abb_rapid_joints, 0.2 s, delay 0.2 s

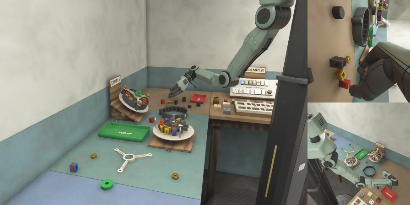R joints 4 29 66 61 -101 -155, 659 168 66, 49 62 -61, -79 62 0, 22, tips 19 28 149, 20 85 150, 8 53 90, -13 49 80. Torso joints 654. Base. Camera -581 990 512, 83 -46 -32, -48 -87 0
MoveAbsJ [4.1,28.9,66.0,60.9,-100.8,-155.5], vmax, fine, tool0;
g_MoveTo 22.2;
Set_thumb [19.2,27.6,148.8];
Set_index [19.6,85.1,149.9];
Set_middle [7.8,52.6,89.8];
Set_ring [-13.3,48.6,79.6];
Set_torso [654.0];
Set_base [0.0,0.0,0.0];

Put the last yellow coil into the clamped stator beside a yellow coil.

MoveAbsJ [4.1,29.5,58.5,59.9,-97.4,-161.5], vmax, fine, tool0;
Set_thumb [19.2,27.0,148.8];
Set_index [19.1,85.3,149.8];
Set_middle [7.7,52.5,89.9];
Set_ring [-13.3,48.6,79.3];
